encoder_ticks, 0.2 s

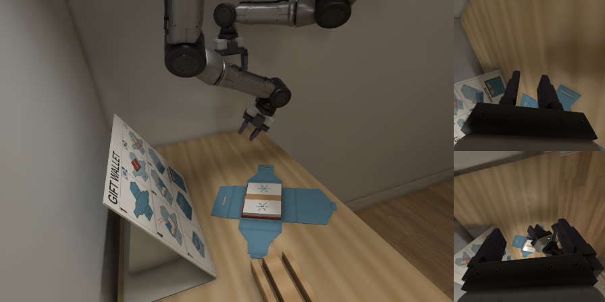R joints 48 -1 -66 70 42 -94 59, 510 70 301, 0 0 -100, 0 -100 0, 94. L joints 38 9 -102 74 20 -93 -121, 364 76 108, 28 51 -81, -39 -71 -58, 34. Torso joints 741. Base. Camera -427 372 516, 84 -23 -49, -31 -95 -9
2592,2038,1301,2841,2528,984,2724,94,2477,2150,888,2886,2280,992,671,34,741,0,0,2048

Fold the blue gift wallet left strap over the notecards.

2584,2050,1275,2850,2536,1005,2637,54,2461,2188,886,2943,2277,1003,688,0,741,0,0,2048
